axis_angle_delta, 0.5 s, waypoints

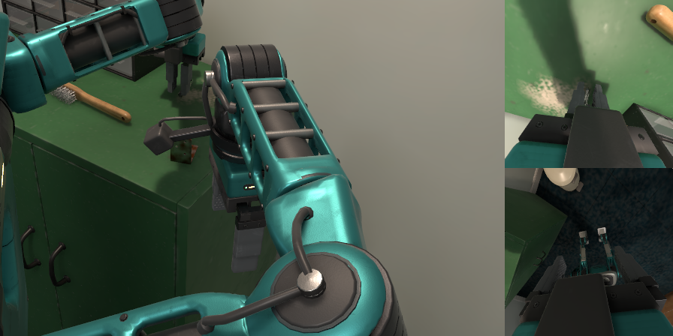R 347 9 215, 0 0 -100, 0 -100 0, 94. L 389 629 35, 0 0 -100, -86 50 0, 19. Camera 189 -490 723, 26 74 -62, 96 -26 9

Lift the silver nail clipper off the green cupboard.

left position: -0.2 -0.5 -2.0; gripper: 1.6
